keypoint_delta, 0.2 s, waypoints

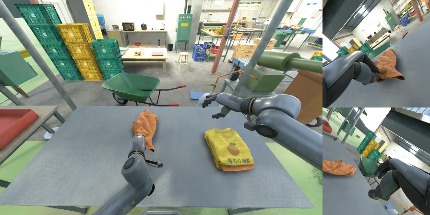R 228 345 364, -24 91 35, -52 -42 74, 45, tips 16 16 124, 26 77 124, 6 78 124, -15 78 121. L -103 541 296, -7 93 36, 17 37 -92, 0, tips 13 -44 122, 24 -49 124, 6 -53 127, -13 -48 121. Base. Head 0 42. Camera 670, 0 67 74, 100 0 0

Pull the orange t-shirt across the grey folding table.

R500500500498498503502502497t500500500i500501500r500500500 L499519482501502492501503493t510464478i498524487m500518490r500500500 B500500500
